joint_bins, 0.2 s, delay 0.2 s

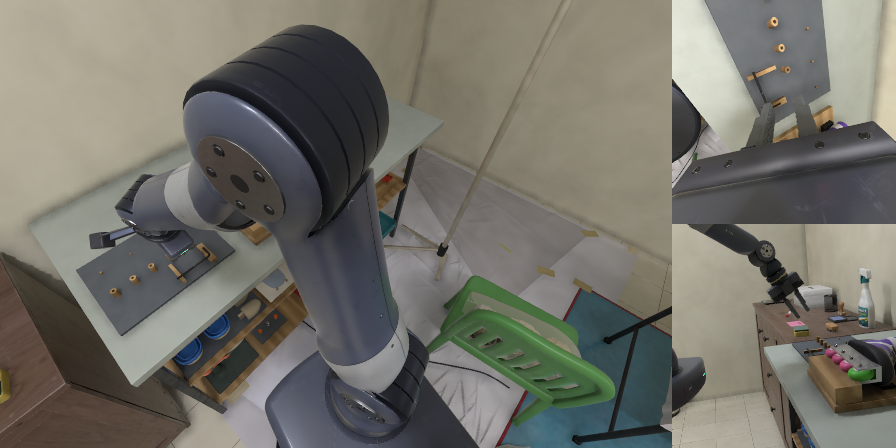R joints -27 21 102 -13 28 -68, 488 219 159, 49 12 -86, 83 23 51, 28. Torso joints 465. Base. Camera -6 143 673, 52 -36 -77, -55 -83 1

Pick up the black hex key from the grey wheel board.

128 128 128 128 128 128 64 114 128 128 128
